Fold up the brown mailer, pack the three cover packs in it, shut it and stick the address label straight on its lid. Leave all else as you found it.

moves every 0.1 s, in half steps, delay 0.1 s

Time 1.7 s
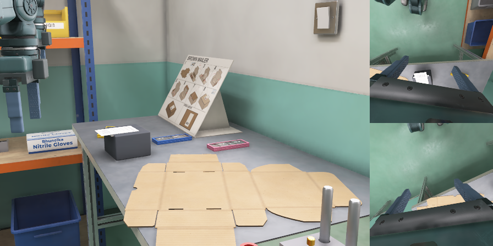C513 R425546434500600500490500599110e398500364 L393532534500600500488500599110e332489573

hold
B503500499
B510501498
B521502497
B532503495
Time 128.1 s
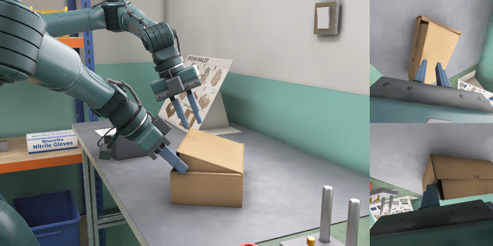C513 R500574443565573519472500596000e449505364 L506556480534594497594466491023e452490545

L517482498503500524500
L517484498501500523500
L510490499
L503496499500500504500
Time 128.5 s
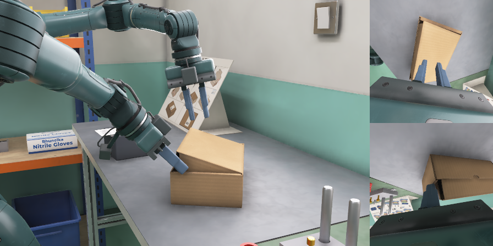C513 R500574443565573519472500596000e449505364 L510552479516599499598483491023e455490538

hold
hold
R498482492503500502500 L501500510493484501507
R494464485506502506500 L501498519483468502513e490502531
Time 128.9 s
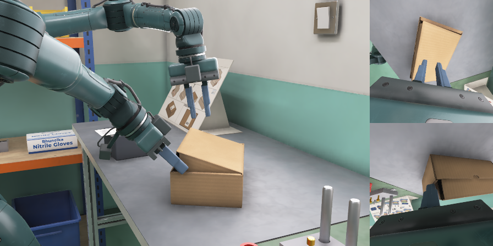C513 R500574443565573519472500596000e449505364 L510551479514599498598486490023e455490537

R498458492516504513500 L499498522479460504500e488502534
R501466503524506523512 L501498523479460504511e484502537
R503472506527508526500 L502498522480462507500
R503476511523508524526 L500498521480462507506
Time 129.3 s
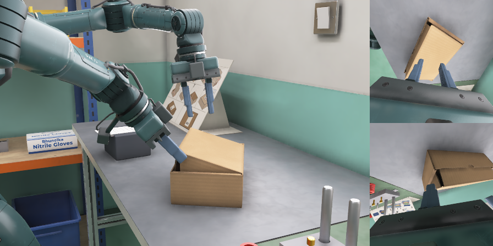C513 R499567441559577526475487596000e446500359 L510551483513598489598489518044e453490544

R503476511521508523500 L499502522481462510500
R503478511521508523523 L499504522481462510507
R504478509519508524500 L500506521480462512500
R506478510519508524521 L498508520480462512506
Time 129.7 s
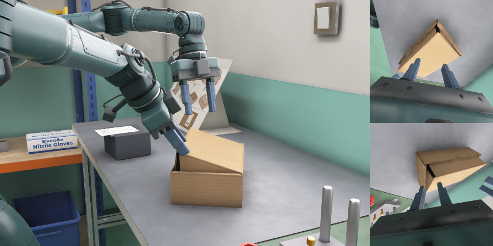C513 R500562443546581536485467593035e445499357 L510551488512597478589500546057e450493551

R505478512519508524500 L498508520482462513500
R503482511516508525520e503496506 L498510520481464514507e484508525
R504492514515506527500 L499510518480464516500
R504502518516506525515 L498512520481464517506
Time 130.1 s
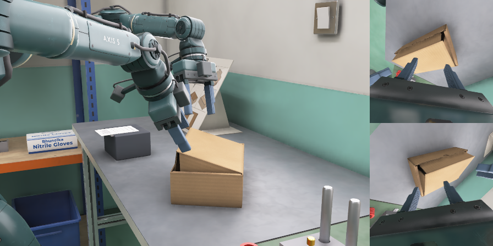C513 R501557446534583544498454589065e445498357 L510553492510594467572516568070e447496557

R504518518512508523500 L497514517481464517500
R503528515508506518500 L497514517481464517504
R503538520506504510500 L497514514482466520500
R502542522 L498518512481466522500
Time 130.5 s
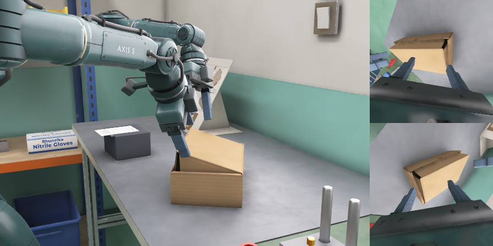C513 R501560449522583550511447584080e447502360 L509555496509590457548534581080e443499561

R502528513500500500500 L499520506481466522500
R500510504 L497522501484468521500
R500500500 L498530492489476517500
L497536485491484511500e502514497
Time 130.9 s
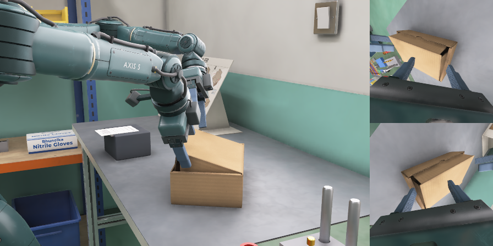C513 R502566452521583551512446583080e448506363 L509560497507585447521550584080e442504564

L498526487
L500508496499498502500
hold
hold
